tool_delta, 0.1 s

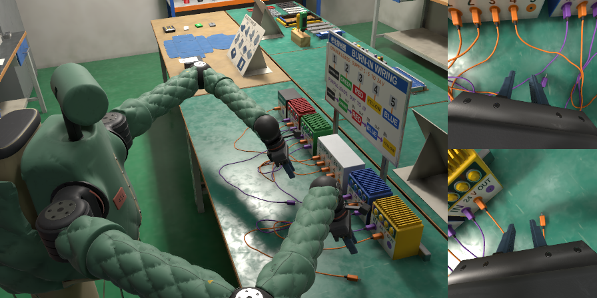R 313 937 944, 41 91 -9, -21 0 -98, 31. L 184 934 1330, 42 91 -4, -11 0 -99, 31. Camera 1024, -4 52 85, 100 7 0

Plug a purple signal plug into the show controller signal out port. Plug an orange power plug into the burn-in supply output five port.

R499535508497500507500 L495549506498500505500
